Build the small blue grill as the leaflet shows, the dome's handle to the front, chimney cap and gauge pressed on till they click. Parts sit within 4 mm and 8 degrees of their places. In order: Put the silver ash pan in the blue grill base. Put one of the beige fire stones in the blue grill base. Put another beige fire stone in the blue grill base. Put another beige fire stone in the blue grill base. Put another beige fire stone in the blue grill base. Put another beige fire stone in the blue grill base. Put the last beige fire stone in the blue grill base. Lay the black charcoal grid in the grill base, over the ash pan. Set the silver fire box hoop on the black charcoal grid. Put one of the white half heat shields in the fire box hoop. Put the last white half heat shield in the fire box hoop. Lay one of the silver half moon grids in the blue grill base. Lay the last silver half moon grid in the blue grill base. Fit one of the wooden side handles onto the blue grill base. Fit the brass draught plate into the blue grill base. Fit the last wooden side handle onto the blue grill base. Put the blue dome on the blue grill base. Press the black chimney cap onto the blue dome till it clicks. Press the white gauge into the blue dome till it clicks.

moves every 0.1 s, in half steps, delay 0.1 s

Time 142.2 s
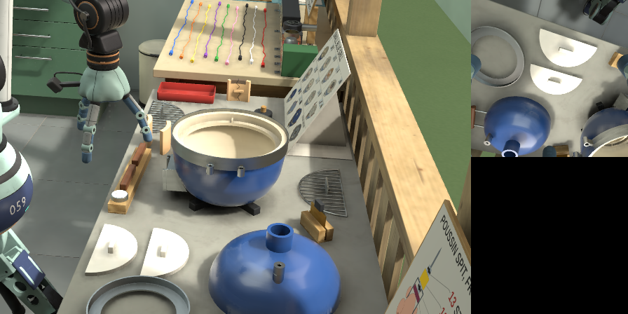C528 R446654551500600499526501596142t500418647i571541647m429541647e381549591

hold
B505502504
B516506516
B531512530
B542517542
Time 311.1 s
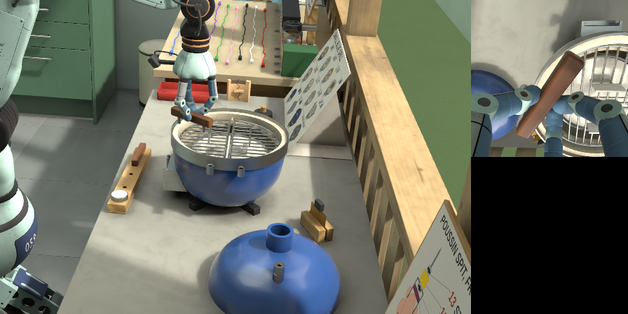C528 R488662605499600495550504586010t500482646i504510641m494510642e403585603

R571526456496446503500
R562554460496454503500
R545564471498468500500
R524556485498482498500
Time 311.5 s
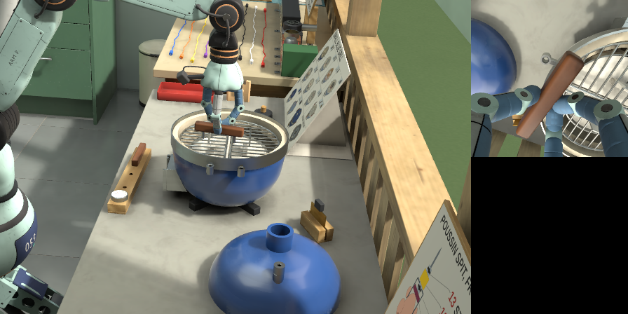C528 R503667596499600493513507599010t500482646i504510641m494510642e417592602

R507538495
R500518500
R500504500500500500500
R500500500
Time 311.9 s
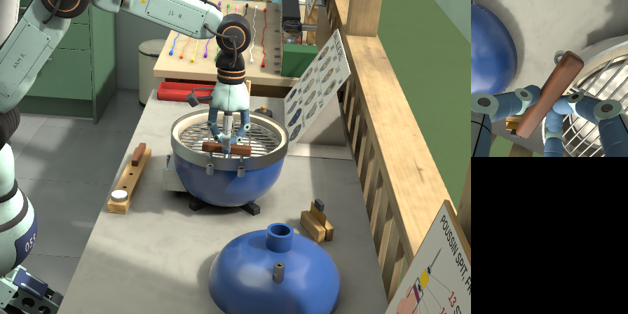C528 R506676593500600492505508600010t500482646i504510641m494510642e421594601

hold
R500502500500500498500
R500506500501500496500
R500510498
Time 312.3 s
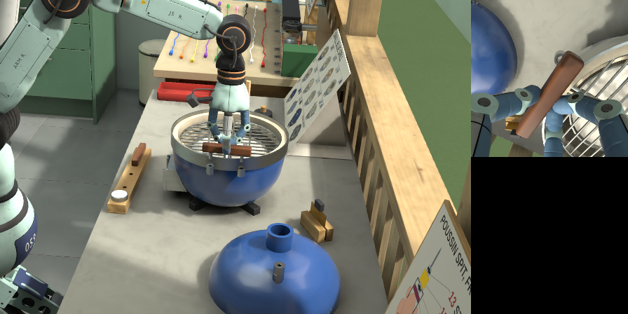C528 R506676593500600492505508600010t500482646i504510641m494510642e421594601

R500512498501498496500
R500512498501498496500
R500510498
R500510500500500498500
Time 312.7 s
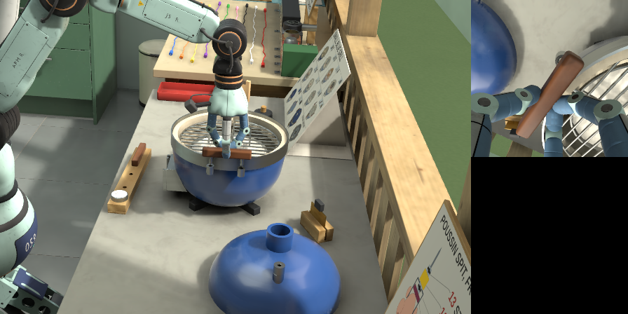C528 R506679593503600493504507600010t500482646i504510641m494510642e420594601

R500512500
R500510500
R500512500
R502514500
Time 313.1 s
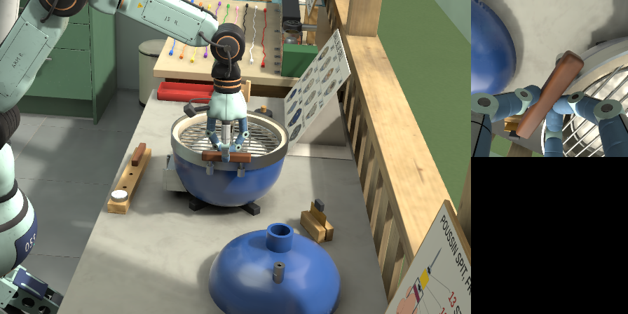C528 R506681593504600493504507600010t500482646i504510641m494510642e420594601

R502512500
R500508500
hold
hold
